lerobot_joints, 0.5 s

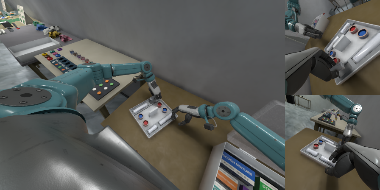R joints 70 22 -82 87 92 -53 -12, 423 38 103, -33 10 -94, 29 96 0, 27, tips 15 26 124, 22 67 125, 4 68 125. L joints 64 47 -69 78 101 -65 -88, 516 243 68, 20 4 -98, 22 97 8, 15, tips 15 -32 124, 21 -61 125, 4 -64 125. Torso joints 302. Base. Camera 130 47 593, 50 39 -77, 62 -79 0
{"right_j1.pos": 70.0, "right_j2.pos": 21.5, "right_j3.pos": -81.9, "right_j4.pos": 86.9, "right_j5.pos": 91.8, "right_j6.pos": -52.7, "right_j7.pos": -12.0, "right_grip.pos": 28, "right_thumb_x.pos": 15.1, "right_thumb_y.pos": 25.7, "right_thumb_z.pos": 124.4, "right_index_x.pos": 21.5, "right_index_y.pos": 67.4, "right_index_z.pos": 125.4, "right_middle_x.pos": 4.1, "right_middle_y.pos": 68.0, "right_middle_z.pos": 125.2, "left_j1.pos": 64.0, "left_j2.pos": 46.6, "left_j3.pos": -69.5, "left_j4.pos": 77.7, "left_j5.pos": 100.5, "left_j6.pos": -65.0, "left_j7.pos": -87.6, "left_grip.pos": 16, "left_thumb_x.pos": 15.2, "left_thumb_y.pos": -32.0, "left_thumb_z.pos": 123.6, "left_index_x.pos": 20.7, "left_index_y.pos": -60.9, "left_index_z.pos": 125.0, "left_middle_x.pos": 3.7, "left_middle_y.pos": -63.7, "left_middle_z.pos": 124.7, "t1.pos": 302.3, "forward.pos": 0.0, "left.pos": 0.0, "turn_left.pos": 0.0}

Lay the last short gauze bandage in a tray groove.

{"right_j1.pos": 70.0, "right_j2.pos": 21.5, "right_j3.pos": -81.9, "right_j4.pos": 86.9, "right_j5.pos": 91.8, "right_j6.pos": -52.7, "right_j7.pos": -12.0, "right_grip.pos": 28, "right_thumb_x.pos": 15.1, "right_thumb_y.pos": 26.2, "right_thumb_z.pos": 124.4, "right_index_x.pos": 21.5, "right_index_y.pos": 67.5, "right_index_z.pos": 125.4, "right_middle_x.pos": 4.1, "right_middle_y.pos": 68.4, "right_middle_z.pos": 125.2, "left_j1.pos": 63.1, "left_j2.pos": 45.4, "left_j3.pos": -69.7, "left_j4.pos": 75.7, "left_j5.pos": 100.6, "left_j6.pos": -66.3, "left_j7.pos": -93.8, "left_grip.pos": 14, "left_thumb_x.pos": 15.2, "left_thumb_y.pos": -33.1, "left_thumb_z.pos": 123.4, "left_index_x.pos": 20.7, "left_index_y.pos": -61.0, "left_index_z.pos": 124.8, "left_middle_x.pos": 3.7, "left_middle_y.pos": -63.5, "left_middle_z.pos": 124.5, "t1.pos": 302.4, "forward.pos": 0.0, "left.pos": 0.0, "turn_left.pos": 0.0}
